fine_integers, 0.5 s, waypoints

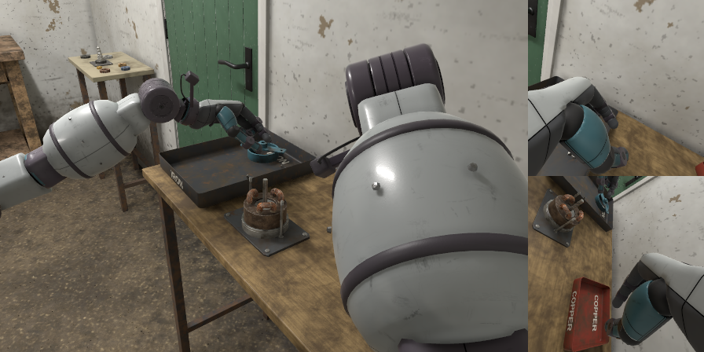R 682 -229 209, 42 -28 -86, 55 83 0, 10, tips 21 36 153, 23 79 155, 9 55 93. L 737 204 143, 41 -70 -58, -86 -51 0, 21, tips 21 -29 153, 23 -86 154, 9 -54 93. Camera 194 -507 532, 54 69 -48, 79 -61 1
68225,-22890,20854,7597,25198,-2110,1035,2139,3629,15310,2315,7937,15507,855,5473,9312,73716,20383,14291,21250,-12123,10919,2115,2127,-2891,15299,2258,-8644,15433,877,-5448,9309

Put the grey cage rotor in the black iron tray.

68252,-22892,20861,7596,25195,-2111,987,2143,3608,15312,2289,7962,15505,852,5428,9354,65203,8784,15536,19868,-12213,11621,2072,2152,-2884,15301,2277,-8640,15420,800,-5390,9287
